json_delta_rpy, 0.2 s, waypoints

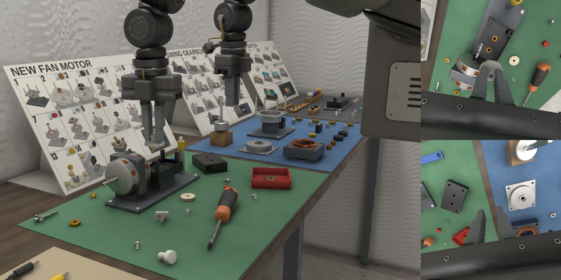R 511 -256 151, 0 0 -100, -4 -100 0, 19. L 542 55 130, -1 0 -100, -98 -19 1, 13. Base. Camera 57 739 345, 45 -86 -26, -89 -46 -1

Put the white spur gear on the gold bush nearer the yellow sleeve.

{"right": {"position": {"x": 0.3, "y": -0.1, "z": 0.1}, "rotation": {"roll": -0.2, "pitch": 0.1, "yaw": 0.0}}, "left": {"position": {"x": 9.7, "y": -40.3, "z": -27.2}, "rotation": {"roll": -0.3, "pitch": -0.3, "yaw": -0.9}, "grip": 0.00}}
